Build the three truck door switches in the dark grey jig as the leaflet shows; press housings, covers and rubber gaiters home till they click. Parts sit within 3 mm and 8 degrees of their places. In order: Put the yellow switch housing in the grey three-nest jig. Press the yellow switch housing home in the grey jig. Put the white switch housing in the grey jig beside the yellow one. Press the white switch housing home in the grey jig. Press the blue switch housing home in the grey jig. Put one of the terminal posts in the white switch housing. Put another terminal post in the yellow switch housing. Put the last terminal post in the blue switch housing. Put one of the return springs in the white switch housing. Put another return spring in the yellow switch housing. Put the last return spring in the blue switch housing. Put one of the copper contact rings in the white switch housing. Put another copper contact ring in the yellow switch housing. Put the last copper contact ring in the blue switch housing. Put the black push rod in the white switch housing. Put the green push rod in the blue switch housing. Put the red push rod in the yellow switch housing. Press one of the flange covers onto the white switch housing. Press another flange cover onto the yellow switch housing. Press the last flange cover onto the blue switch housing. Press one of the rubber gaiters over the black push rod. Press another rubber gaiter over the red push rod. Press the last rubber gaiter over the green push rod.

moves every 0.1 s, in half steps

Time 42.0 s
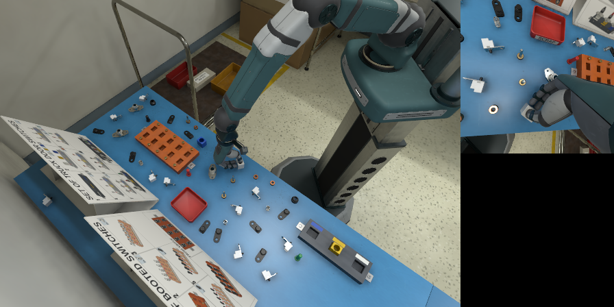C558 R510710372558580516423560480010t515534624i524560625m507559625e547579393

R501514504500518500500
R500504507500536500500
R500500510500550500500
R501498512498556501500
R500500510500552500500
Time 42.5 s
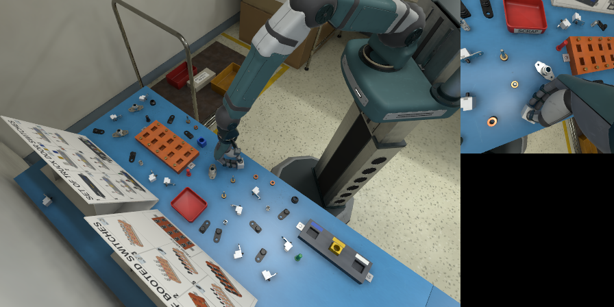C558 R510712373560580495420560507010t515534624i524560625m507559625e547579395

R501500509500544500500
R502496506500528500500
R501490502
R500476500
R500468500
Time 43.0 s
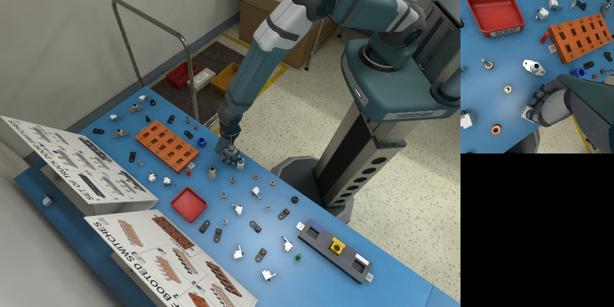C558 R510710374557580482424560524010t515534624i524560625m507559625e547576397

R500476500
hold
hold
hold
R500480500t501487500i500512500m500513500
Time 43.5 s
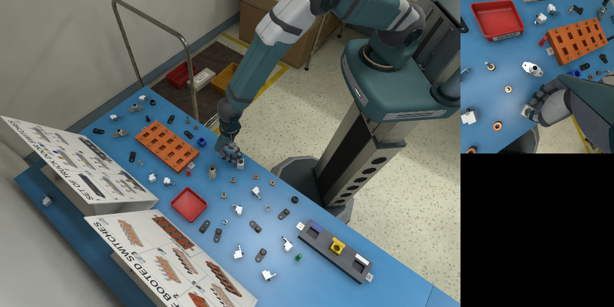C558 R510707374558580482424560524010t515534624i524560625m507559625e548573397

R501460502500500503500t501486500i500514500m500514500
R504456502495498514500
R508466501490496527500t500495500
R516482501484494549500i500501500
R523494501477494566500
